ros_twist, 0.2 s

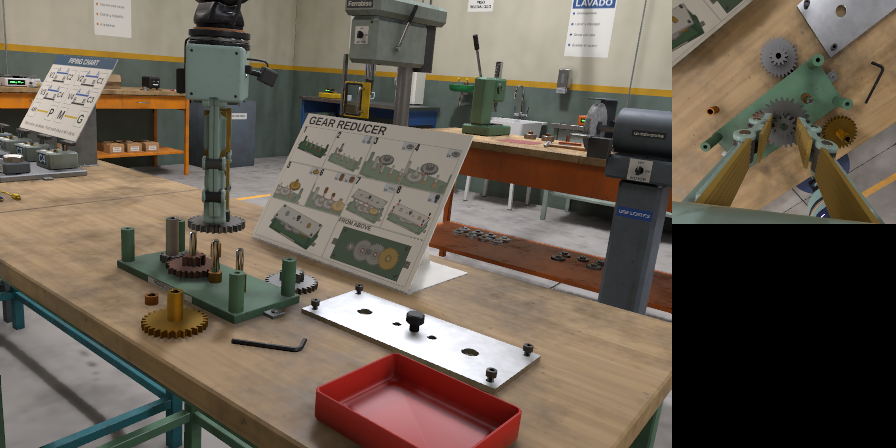R 622 -132 142, 1 0 -100, -71 -71 -1, 40. Base. Camera 36 -883 356, 74 63 -24, 66 -75 7

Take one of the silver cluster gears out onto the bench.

twist: {linear: {x: 0.106, y: 0.043, z: 0.032}, angular: {x: 0.00, y: 0.00, z: 0.00}}
gripper: {position: 0.031}
cmd_vel: {linear: {x: 0.000, y: 0.000}, angular: {z: 0.00}}
